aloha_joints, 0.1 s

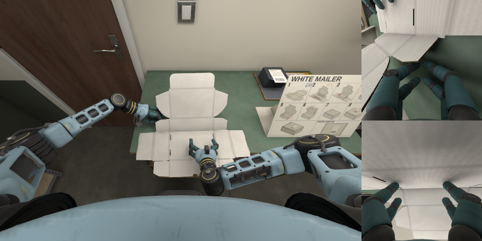R joints 48 37 -115 126 -20 -93 21, 357 -99 879, 80 -1 -59, 2 100 1, 84, tips 18 -52 131, 19 49 131, -19 52 131, -19 -51 131. L joints 45 43 -67 76 111 -52 -79, 506 116 876, 6 -74 -67, -6 67 -74, 5, tips 19 10 131, 19 -11 131, -19 -11 131, -19 11 131. Torso joints 785. Base. Head 0 58. Camera 121 0 1471, 53 0 -85, 0 -100 0
[0.784, 0.751, -1.175, 1.324, 1.937, -0.912, -1.373, 0.04, 0.019, 0.010, 0.131, 0.019, -0.011, 0.131, -0.019, -0.011, 0.131, -0.019, 0.011, 0.131, 0.845, 0.649, -2.013, 2.192, -0.345, -1.628, 0.372, 0.76, 0.018, -0.052, 0.131, 0.019, 0.049, 0.131, -0.019, 0.052, 0.131, -0.019, -0.051, 0.131, 0.785, 0.000, 0.000, 0.000, 0.001, 1.013]

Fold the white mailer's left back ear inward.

[0.783, 0.754, -1.174, 1.328, 1.937, -0.910, -1.372, 0.05, 0.019, 0.010, 0.131, 0.019, -0.011, 0.132, -0.019, -0.011, 0.131, -0.019, 0.011, 0.131, 0.841, 0.643, -2.013, 2.183, -0.339, -1.629, 0.370, 0.78, 0.019, -0.052, 0.131, 0.019, 0.052, 0.131, -0.019, 0.052, 0.131, -0.019, -0.051, 0.131, 0.785, 0.000, 0.000, 0.000, 0.002, 1.013]
